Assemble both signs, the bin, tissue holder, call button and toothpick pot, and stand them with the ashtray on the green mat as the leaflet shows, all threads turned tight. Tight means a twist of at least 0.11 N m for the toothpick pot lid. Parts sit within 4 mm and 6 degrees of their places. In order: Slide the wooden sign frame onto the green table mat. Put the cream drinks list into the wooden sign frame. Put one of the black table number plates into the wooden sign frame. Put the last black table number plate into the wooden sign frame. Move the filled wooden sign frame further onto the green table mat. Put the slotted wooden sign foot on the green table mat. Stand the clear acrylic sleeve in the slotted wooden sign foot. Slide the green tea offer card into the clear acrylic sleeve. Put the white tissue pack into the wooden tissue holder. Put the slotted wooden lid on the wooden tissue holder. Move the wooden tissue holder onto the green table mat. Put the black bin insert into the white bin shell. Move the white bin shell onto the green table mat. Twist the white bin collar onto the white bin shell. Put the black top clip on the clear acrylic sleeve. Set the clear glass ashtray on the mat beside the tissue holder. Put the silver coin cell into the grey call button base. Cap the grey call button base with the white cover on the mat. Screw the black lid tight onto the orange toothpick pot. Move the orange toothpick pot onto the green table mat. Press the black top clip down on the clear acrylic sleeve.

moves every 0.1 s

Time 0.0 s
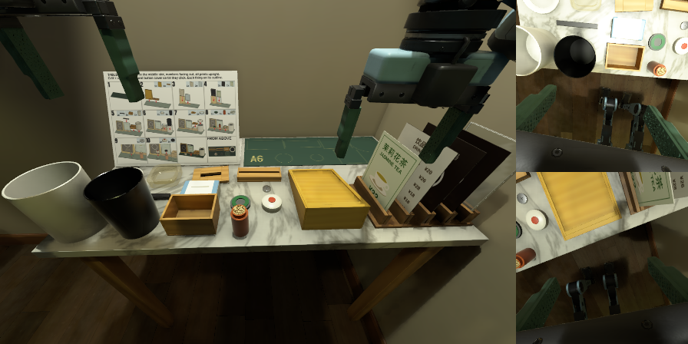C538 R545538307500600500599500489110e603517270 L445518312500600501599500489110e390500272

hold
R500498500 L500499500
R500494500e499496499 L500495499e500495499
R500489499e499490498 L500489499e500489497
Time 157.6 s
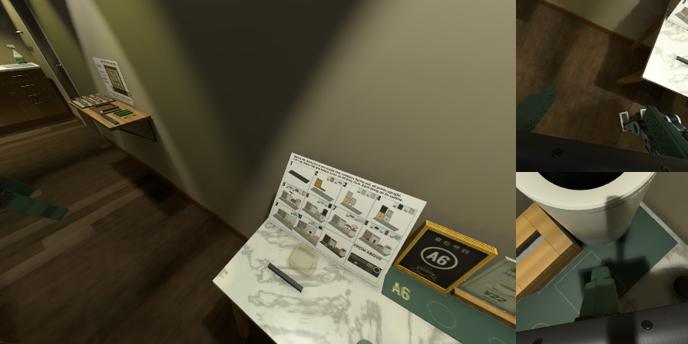C538 R687645250543590511534495406000e643536196 L403562306519591538590500456110e353551231

R520532506509511490500
R515522504505506494500
R509511502502503497500
R503503500
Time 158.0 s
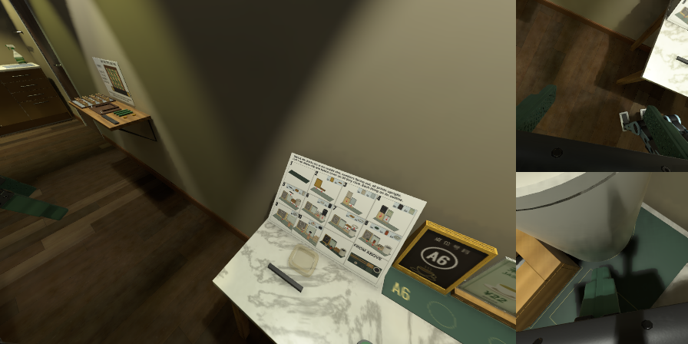C538 R692653252551585513526500403000e644545202 L403562306519591538590500456110e353551231

hold
hold
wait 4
R504501500
R508501501
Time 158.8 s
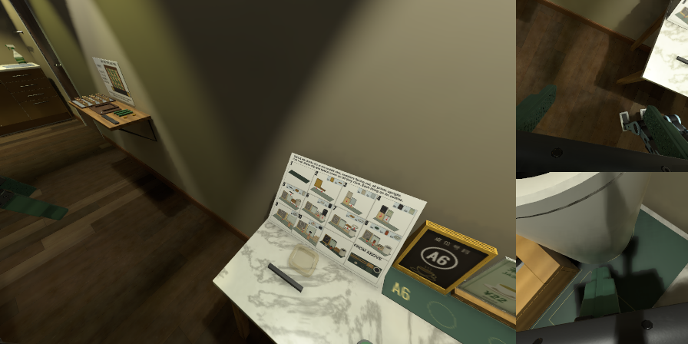C538 R693653252551585513526499403000e644545202 L403562306519591538590500456110e353551231

R507501502
R505500502
R504500501
R504500501
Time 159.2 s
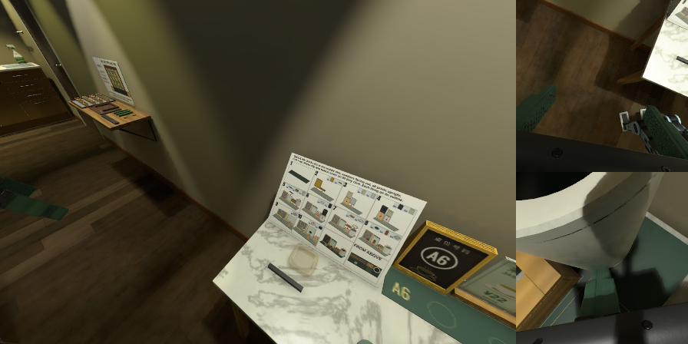C538 R695653252551585513526499403000e645546203 L403562306519591538590500456110e353551231

hold
hold
hold
R494492500
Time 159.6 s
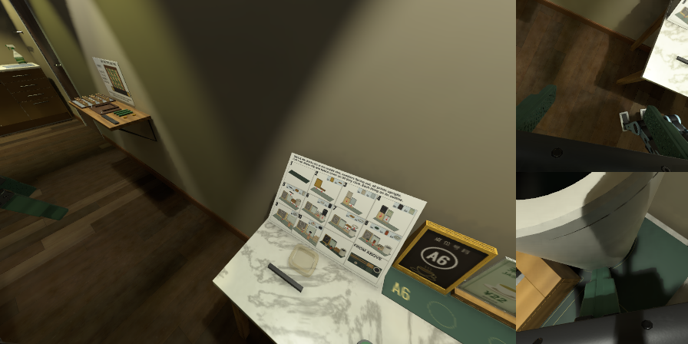C538 R696653252551585513526499403000e644547203 L403562306519591538590500456110e353551231

R486486500501500500524
R472487506
R460492512500500500500
R452495517
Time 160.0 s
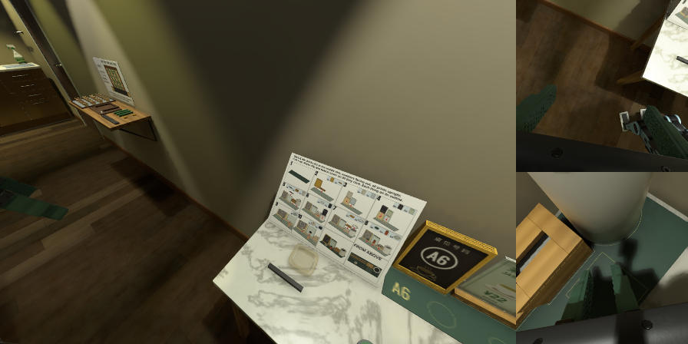C538 R682648256551585513526500403024e644542200 L403562306519591538590500456110e353551231

R450496518
R449497520
R449497519
R448498520499499500500
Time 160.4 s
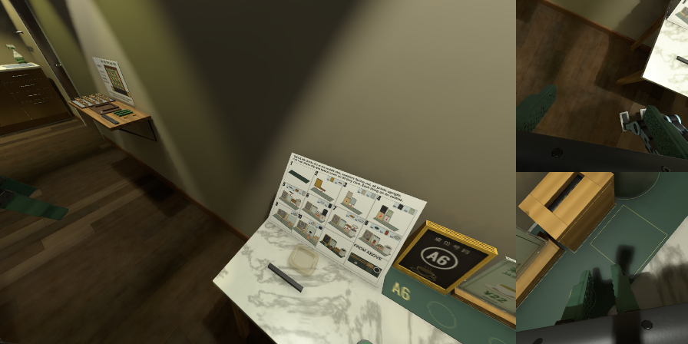C538 R660646264551585513526500403024e644545202 L403562306519591538590500456110e353551231

R448498520498497500500
R448498520494491501500
R448499519491485502500
R448499519489481503500
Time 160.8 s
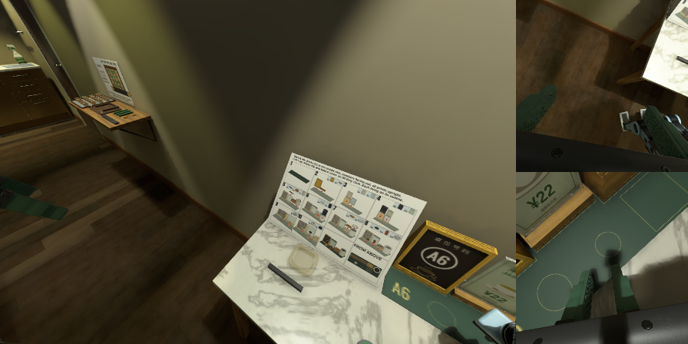C538 R637646272547587513541491409024e645553210 L403562306519591538590500456110e353551231

R448500519488479503500
R447499519487478503500e496523531
R447499519487477503500
R447499520488475503500
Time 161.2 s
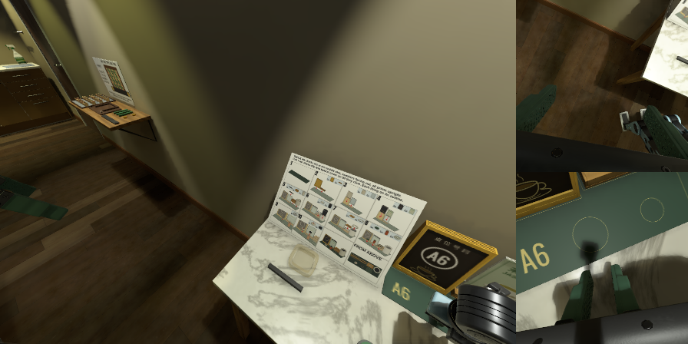C538 R615645280539591511569478431024e643563222 L403562306519591538590500456110e353551231

R447500519488474503500
R447499519488474504500
R447499519489473504500
R447499520490472505500e481516540
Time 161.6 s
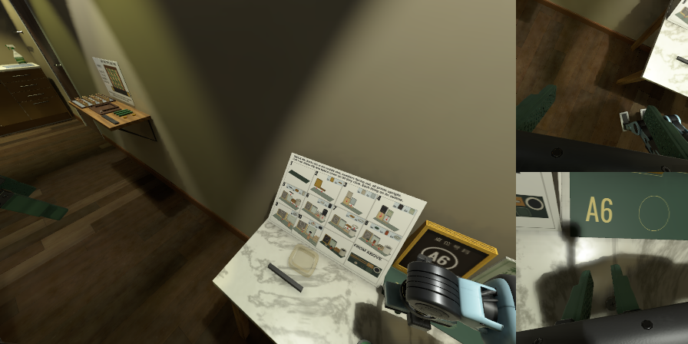C538 R592645288530595509591474468024e637573238 L403562306519591538590500456110e353551231

R447500520490472505500e478513541
R447500519490472505500e476512540
R447500519491471505500e473511538
R447500519493471505500e472510536
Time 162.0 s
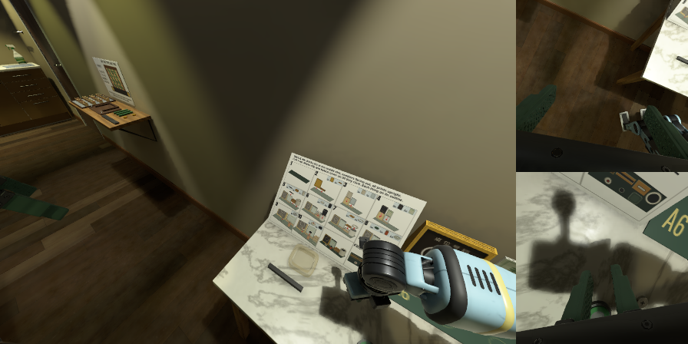C538 R572645295521598506597479507024e626578255 L403562306519591538590500456110e353551231

R447500519494472505500e470508535
R447502518494473506500e468507533
R447501520495473506500
R447503519496474506500
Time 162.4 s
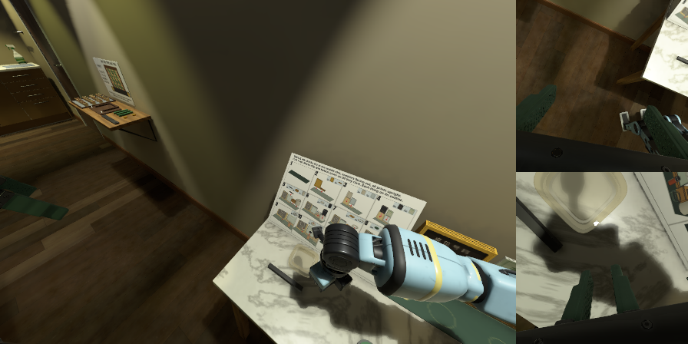C538 R546646305510599503585490552024e612581269 L403562306519591538590500456110e353551231

R447504519497476505500
R448507519498477505500
R452510518498479505500
R464514513499484504500e471504513
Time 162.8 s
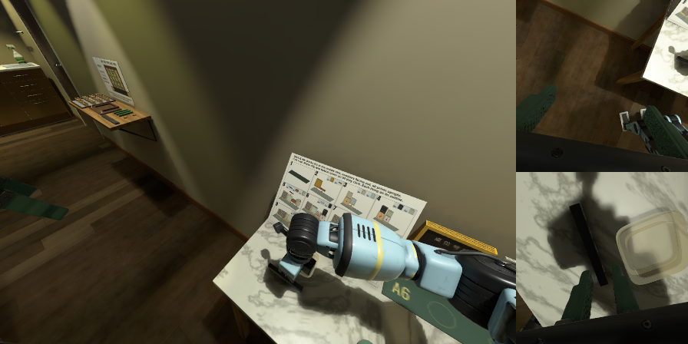C538 R525649312502600501564498576024e595584279 L403562306519591538590500456110e353551231

R478516508500490503500
R491511504
R498504501500499501500
R500500500
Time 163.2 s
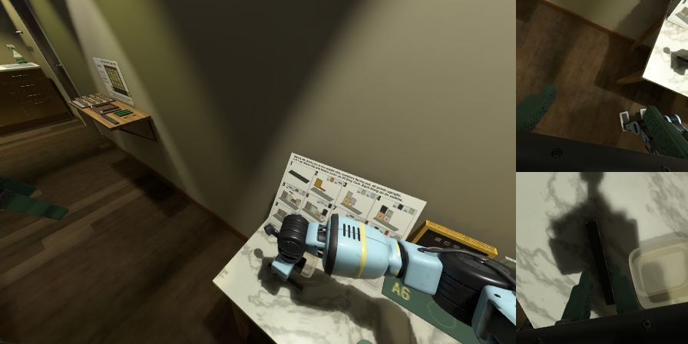C538 R521653314500600501559499580024e590586281 L403562306519591538590500456110e353551231

hold
R500502500
R500509500499501499500
R500517499
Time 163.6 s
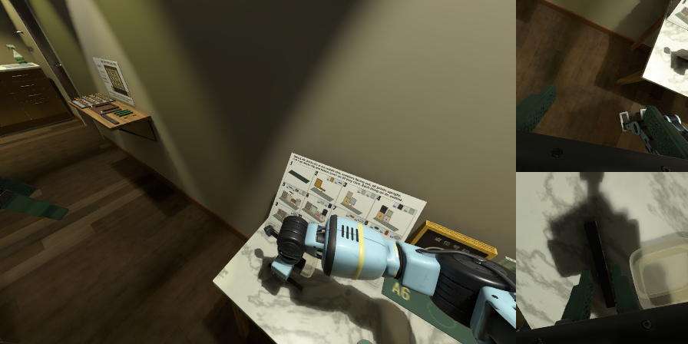C538 R521656313501600500560500580024e589586281 L403562306519591538590500456110e353551231

R500518499
R501515500
R500508500
R500503500
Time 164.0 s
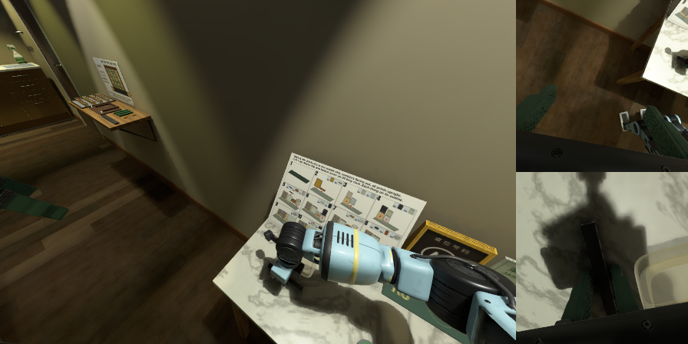C538 R521661313501600500560500580024e588589280 L403562306519591538590500456110e353551231

hold
R500501500500500500476
hold
hold
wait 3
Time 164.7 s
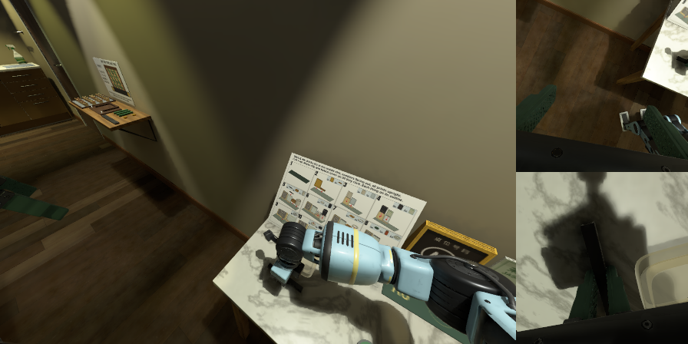C538 R521661313501600500560500580013e588589280 L403562306519591538590500456110e353551231

R503490500
R508478499
R522470496
R537470493e537481492
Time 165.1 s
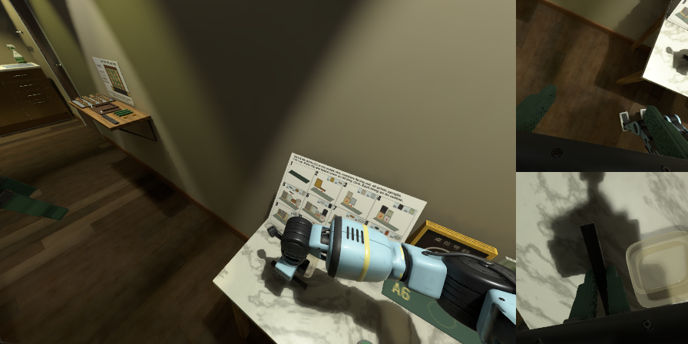C538 R525653312501600500560499580013e594586279 L403562306519591538590500456110e353551231

R546471492e543479486
R549473490e543480481
R550476490e542481477
R550478491e540481474
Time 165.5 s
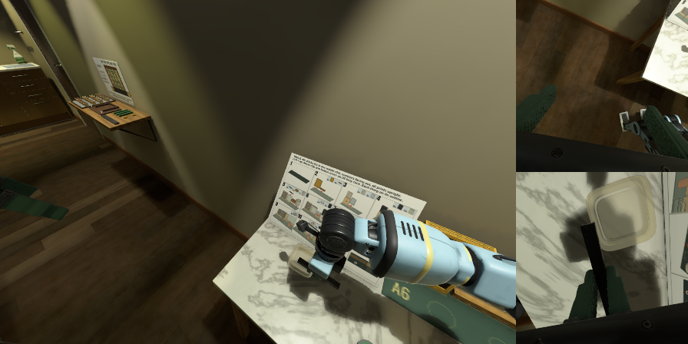C538 R546641309501600500560500580013e612577272 L403562306519591538590500456110e353551231

R551478491501500499500e538480472
R552478491503500497500
R552479491503500497500
R552479492503500497500
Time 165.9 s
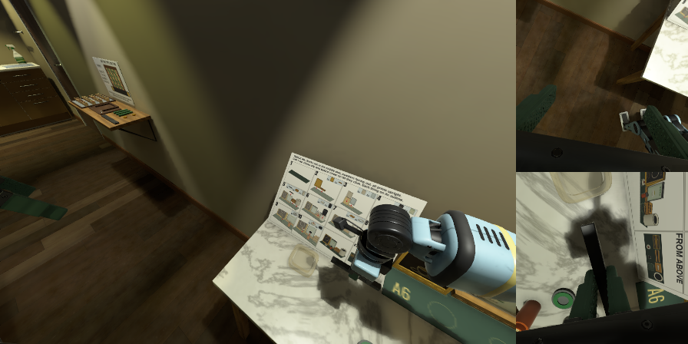C538 R568631305503600503560495580013e628568258 L403562306519591538590500456110e353551231

R552480492504500496500
R552481491505500496500
R553481491505500496500
R553481491504500496500
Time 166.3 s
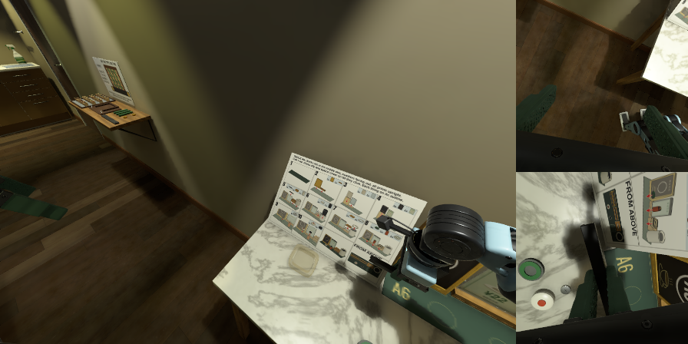C538 R591623301508599510560487579013e639560240 L403562306519591538590500456110e353551231

R552481492504500496500
R553481492505500496500
R553481491505500496500
R553482491505500496500
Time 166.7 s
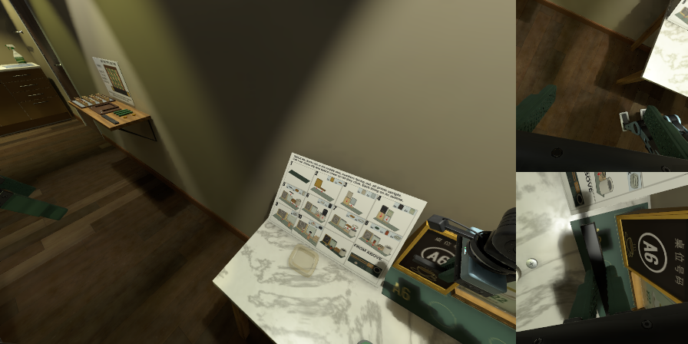C538 R610616298513598516559479578013e644553222 L403562306519591538590500456110e353551231

R554483492505500496500
R554483492505500496500
R554484491504500496500
R554486491504500497500
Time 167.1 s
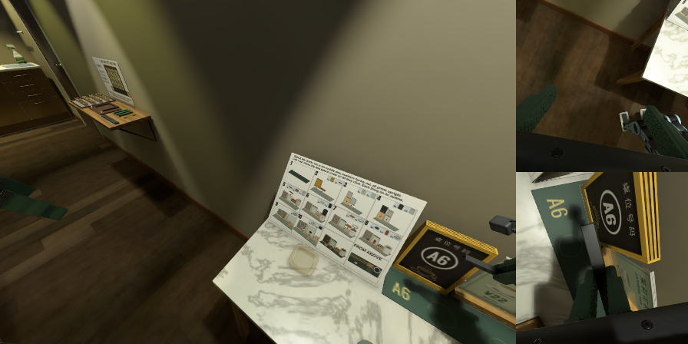C538 R636607294519595524557470577013e645547207 L403562306519591538590500456110e353551231

R553489491504500497500
R549494491504500497500e498497480
R537503493e498500488
R523510496502500498500
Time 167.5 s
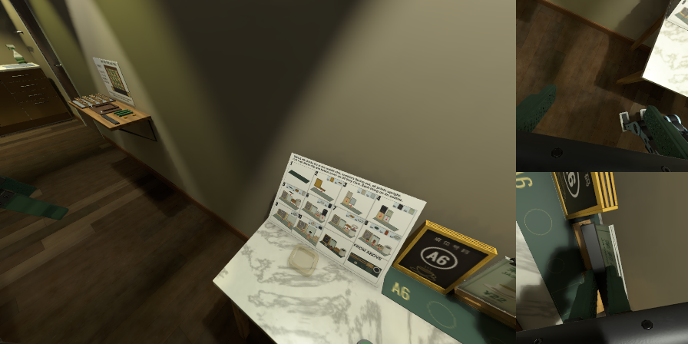C538 R657605291522593529556464575013e644545199 L403562306519590538590500456110e353551231

R510510498
hold
hold
hold
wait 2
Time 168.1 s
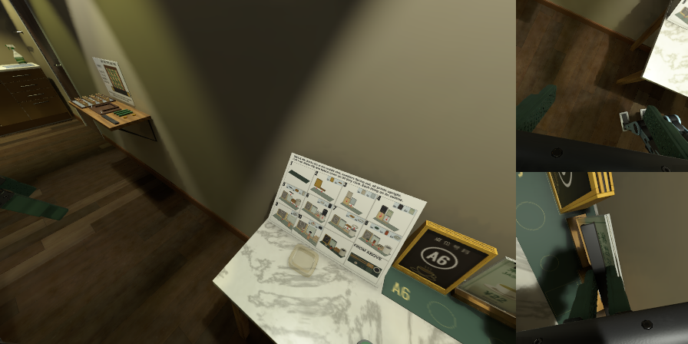C538 R659608291523593529555463575013e644545198 L403562306519591538590500456110e353551231

R499500501
hold
hold
hold
R504503506
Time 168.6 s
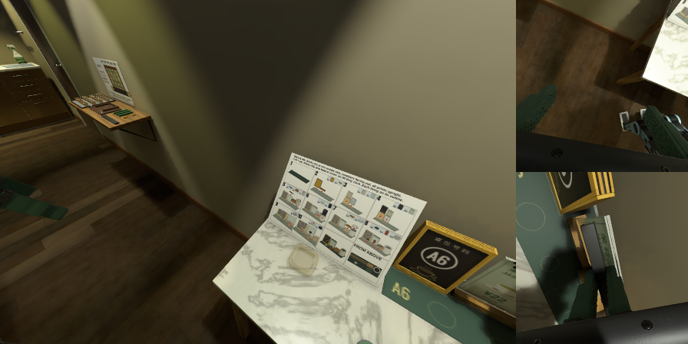C538 R659608291523593529555463575013e644545199 L403562306519591538590500456110e353551231

R508506512
R508505512
R507502509
R505501506
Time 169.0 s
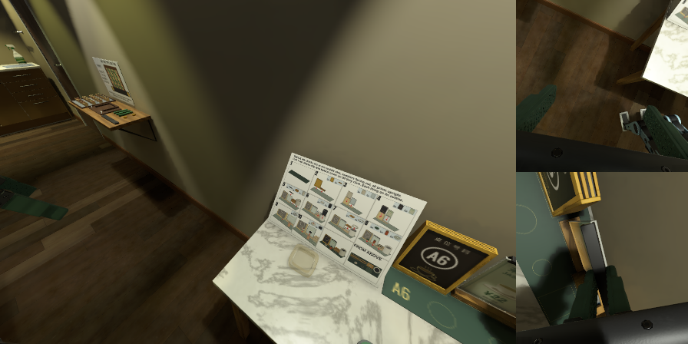C538 R662610295523593529555463575013e644546203 L403562306519591538590500456110e353551231

R504501504499500501500
R502501502494500504500
R502502501488500508500
R500503501485499511500
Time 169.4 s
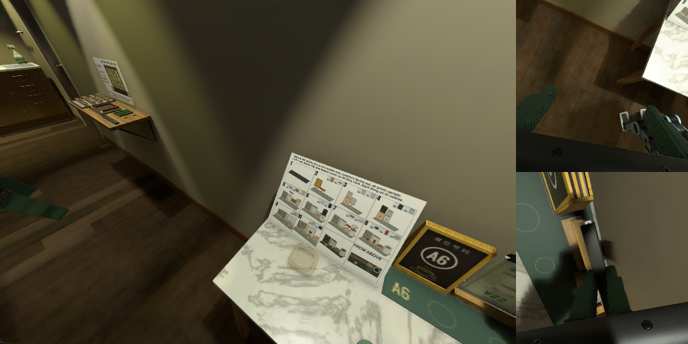C538 R663610297517596521557473578013e645548209 L403562306519591538590500456110e353551231

R499503500485499511500
R499503499486500510500
R499503498488500508500
R499502499493500504500
